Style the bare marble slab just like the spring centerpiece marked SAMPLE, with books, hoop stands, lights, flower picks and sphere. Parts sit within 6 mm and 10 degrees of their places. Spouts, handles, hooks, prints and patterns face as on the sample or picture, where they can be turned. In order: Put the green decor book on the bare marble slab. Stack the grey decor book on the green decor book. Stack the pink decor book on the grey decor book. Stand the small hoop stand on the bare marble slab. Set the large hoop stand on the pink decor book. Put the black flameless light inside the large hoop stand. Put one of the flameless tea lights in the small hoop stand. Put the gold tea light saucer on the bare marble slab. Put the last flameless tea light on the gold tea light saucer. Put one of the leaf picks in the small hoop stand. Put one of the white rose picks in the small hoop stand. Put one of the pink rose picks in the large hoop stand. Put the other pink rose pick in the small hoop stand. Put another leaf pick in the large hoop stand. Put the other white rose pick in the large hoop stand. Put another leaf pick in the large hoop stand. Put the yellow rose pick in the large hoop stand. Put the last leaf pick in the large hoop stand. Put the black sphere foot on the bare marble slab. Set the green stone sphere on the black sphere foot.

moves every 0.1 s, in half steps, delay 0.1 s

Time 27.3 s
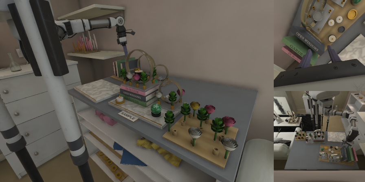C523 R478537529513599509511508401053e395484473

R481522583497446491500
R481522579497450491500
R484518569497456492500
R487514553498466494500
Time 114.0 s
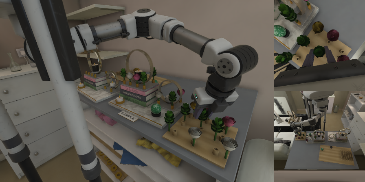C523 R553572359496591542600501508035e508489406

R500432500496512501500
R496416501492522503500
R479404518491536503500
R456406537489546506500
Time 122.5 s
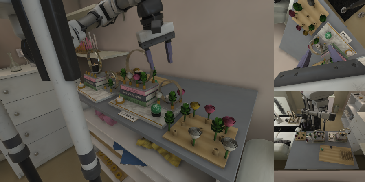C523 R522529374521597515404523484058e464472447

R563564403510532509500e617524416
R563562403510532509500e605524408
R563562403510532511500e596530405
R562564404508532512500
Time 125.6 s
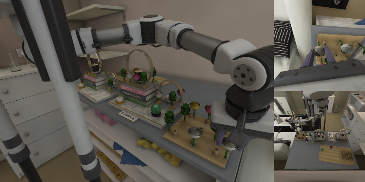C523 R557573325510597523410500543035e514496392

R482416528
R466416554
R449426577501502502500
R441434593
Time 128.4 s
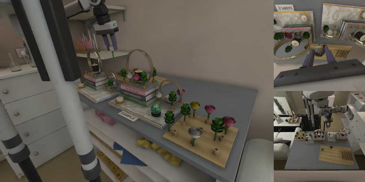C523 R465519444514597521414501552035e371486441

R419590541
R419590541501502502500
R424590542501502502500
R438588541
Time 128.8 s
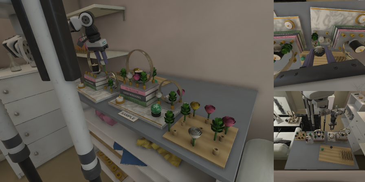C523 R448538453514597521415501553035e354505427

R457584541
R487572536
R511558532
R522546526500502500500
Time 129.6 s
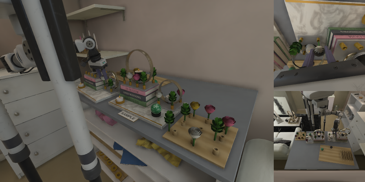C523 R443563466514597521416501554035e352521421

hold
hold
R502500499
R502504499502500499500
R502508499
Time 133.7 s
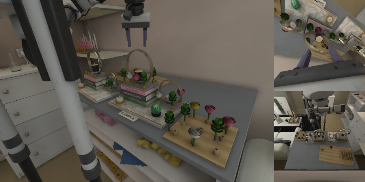C523 R503513416498595531400496508058e426461451

R592560429504484499500e647522478
R592562429504484499500e635516463
R592562429504486499500
R592560429503486497500
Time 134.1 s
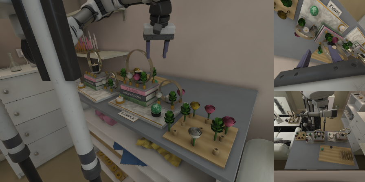C523 R522526401494594534400495496058e458464446

R592560429503486497500
R590562430504484499500
R590564430504484499500
R592564431503486497500
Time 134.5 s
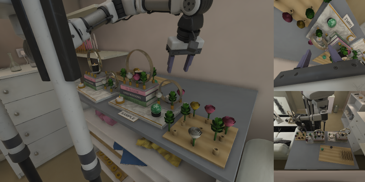C523 R540538386490593536401496484058e483469433

R591566432505486496500e588544412
R587570433506484498500e577546407
R579572440506486498500
R567570451503488497500
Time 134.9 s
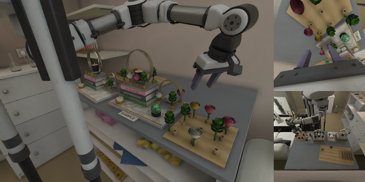C523 R558552371487591539404498473058e502478414

R544560470503490497500
R524548485501492497500
R509528497
hold
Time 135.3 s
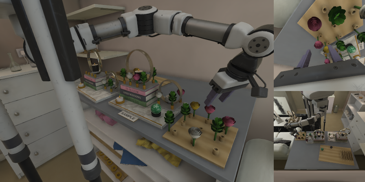C523 R566563365485591540406500466058e510488401

hold
hold
R499514509
R499528515
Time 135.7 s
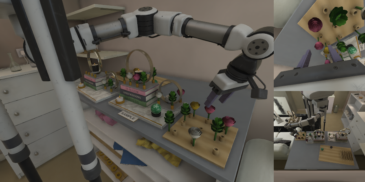C523 R567564365486591540406500467058e510489401

R496536518
R495536517501500502475
R495534515
R496528512
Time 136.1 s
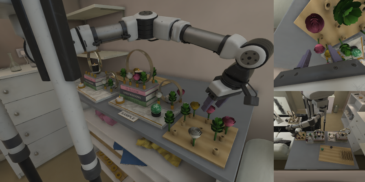C523 R566571369485590540406499467058e510492403

R496516508
R499506503
hold
R500504500
hold
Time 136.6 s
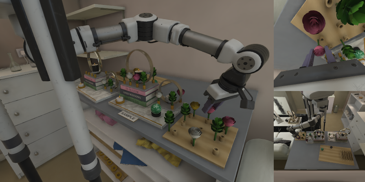C523 R565574370485590540406499467035e510493404

hold
R498482501
R497458503
R484428514499504498500
R467410527499506498500
R452396538500508500500
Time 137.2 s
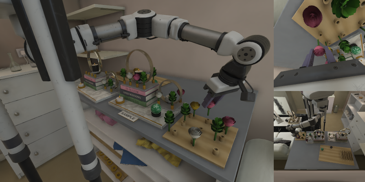C523 R564566371486591540405500468035e508489407

R445392543498510501500
R441390544498510501500
R438390545498510501500
R433394549501510502500
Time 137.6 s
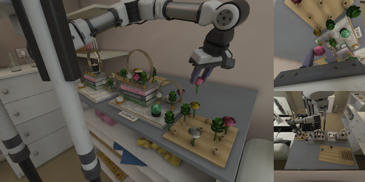C523 R553544380489591540403500474035e496473419

R428402553501510502500e421452558
R420414556499510503500e416474568
R411424561499510503500e405478567
R402436566501512502500e393476563
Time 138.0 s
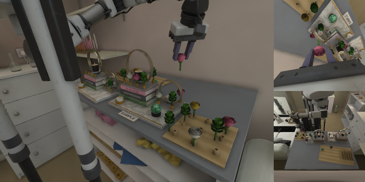C523 R539523390493592540402500482035e480463431

R397446568500512500500
R395460569500510500500
R391472570499510503500
R389484571499510503500
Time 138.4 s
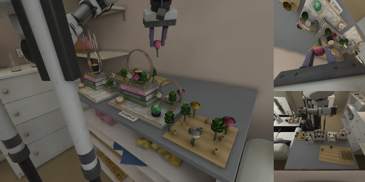C523 R518511404497592540401501490035e455459444

R387490572501510502500e352520537
R387492572501510502500e349530528
R387492572501510502500e341532512
R387494572500510500500e324526488
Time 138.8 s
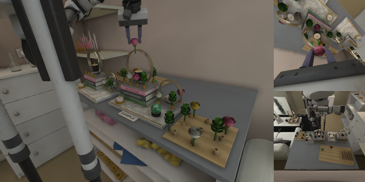C523 R495508419500592540400501498035e425463452

R385494572500508500500e314518460
R385492570501508502500e317520437
R387494570501510502500e327528419
R389494569501510502500e338524396
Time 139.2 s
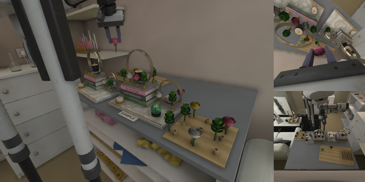C523 R471507434503592540400501505035e388469446

R389494571500510500500e356530385
R389494571500510500500e378536382
R389494571501510502500e403544394
R390500573501510502500e420540394
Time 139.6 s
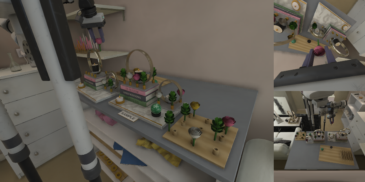C523 R448506448507592540401502512035e357476423

R393506576503512501500e441552417
R399518580503512501500e457568445
R413536584502512499500e472576469
R445566585503512501500
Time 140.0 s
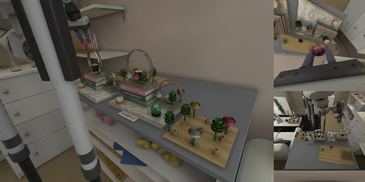C523 R425507464510591540402501521035e344487406

R477590578503512501500
R503602563503510501500
R512602547501508502500
R513590525
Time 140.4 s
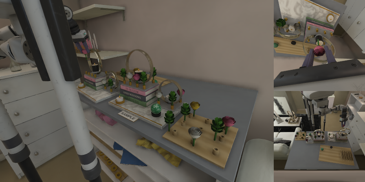C523 R418524480513591540404501529035e342502406

R510576509
R504560501502500499500
R502548499
R500528500
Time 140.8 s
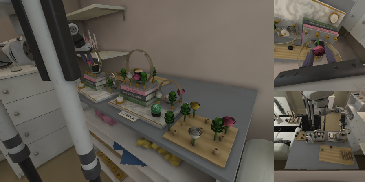C523 R420540483513591540405500531035e342510406

hold
hold
hold
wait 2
R500504500
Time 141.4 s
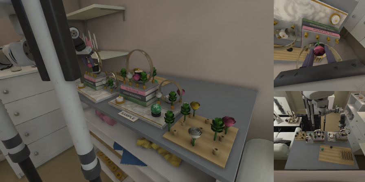C523 R420544483513590541405501530035e342512406

R501508502502500499500
R501510502
R500510500502500499500
R502510499
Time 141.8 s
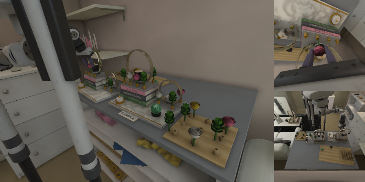C523 R420545484514590541405500530035e342513405

R502510499
R500510500
R498510501
R500510500
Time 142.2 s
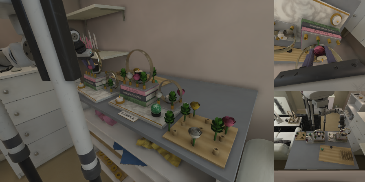C523 R420548483514590542405501531035e342515405

R500512500
R500512500e502514499
R500510500500500500511
hold
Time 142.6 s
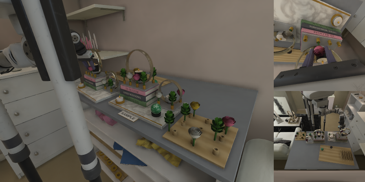C523 R420550483514590542405501530035e342516404

hold
hold
hold
hold
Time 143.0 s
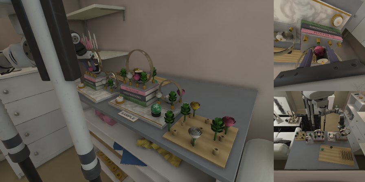C523 R420550483514590542405501531046e342517404

R497482492
R496462482
R507446466497494499500
R524440453495488498511
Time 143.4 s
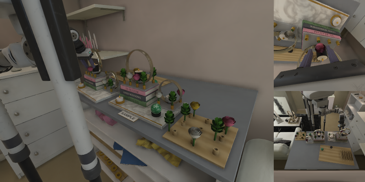C523 R419545481514590542405501530046e342515403

R553444441490478497500
R579452430488470496500
R592458423488468496500
R594460422488466496500
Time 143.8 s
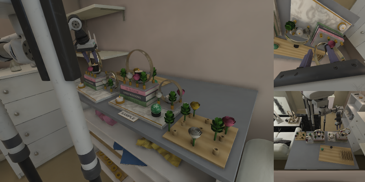C523 R432534468509592538401505513050e344504411

R594460422488464496500
R594458424488464496500
R594458424488464496500
R594458424489464498500
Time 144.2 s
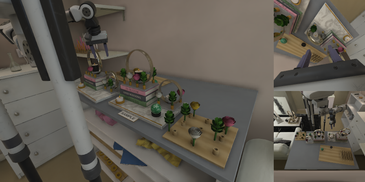C523 R451525452503595531401507487057e358487429

R595458422489464498500
R595460422490464497500
R597462421491464499500e634438548
R597468421491462499500e649470556
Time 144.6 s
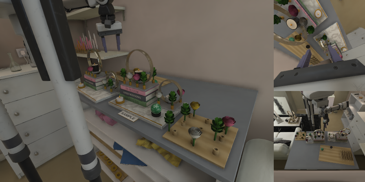C523 R470516435496597524408506461057e381467441

R599478420491462499500e653478544
R599488420492460501500e655486530
R599498419494460502500e661504524
R599508419494460502500e657512512
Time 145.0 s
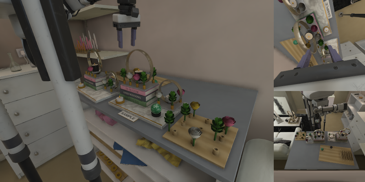C523 R491512419489598516423502437057e413461450

R597522421495460504500e651520502
R595532420495460504500e639514485
R594542422497460503500e626510473
R590550426497462503500e624534473
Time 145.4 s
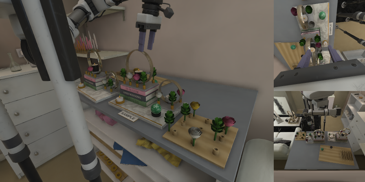C523 R511517402481598509444497417057e445464450

R589558428498462505500e619546471
R587566429498464505500e609542461
R585566430499464504500e601534450
R585564430500464506500
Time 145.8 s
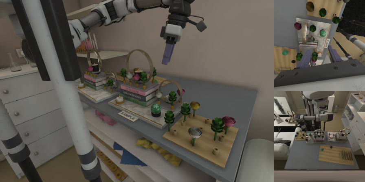C523 R529530386474597502468494405057e471471443

R586566431500464506500
R586566431501464508500
R586566431503464508500e583536422
R588566431503464508500e578540415
